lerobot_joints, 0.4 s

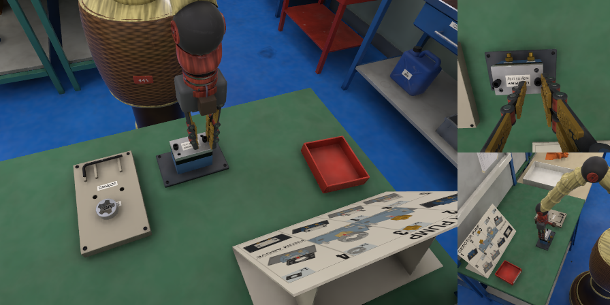R joints -19 19 33 98 1 30 3, 525 178 99, 0 1 -100, -27 96 1, 27. Torso joints 325. Base. Camera 953 165 619, -59 11 -80, 11 99 5
{"j1.pos": -19.3, "j2.pos": 18.8, "j3.pos": 32.6, "j4.pos": 97.9, "j5.pos": 1.0, "j6.pos": 30.2, "j7.pos": 2.8, "grip.pos": 20, "t1.pos": 324.7, "forward.pos": 0.0, "left.pos": 0.0, "turn_left.pos": 0.0}

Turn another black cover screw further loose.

{"j1.pos": -18.9, "j2.pos": 18.8, "j3.pos": 32.7, "j4.pos": 97.9, "j5.pos": 0.4, "j6.pos": 29.9, "j7.pos": 3.0, "grip.pos": 19, "t1.pos": 324.7, "forward.pos": 0.0, "left.pos": 0.0, "turn_left.pos": 0.0}
